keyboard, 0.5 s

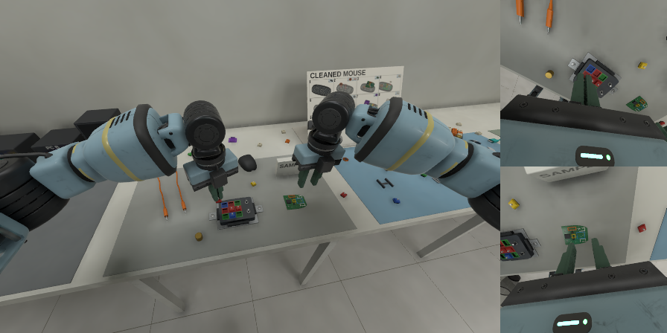R 163 376 340, -4 100 -1, 97 4 24, 30. L -87 376 293, -1 100 0, 84 1 55, 3. Base. Head 0 43. Camera 458, 0 68 73, 100 0 0

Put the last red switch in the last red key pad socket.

R> d110 f1 w24 e11 l1 L> d11 f3 s2 x1
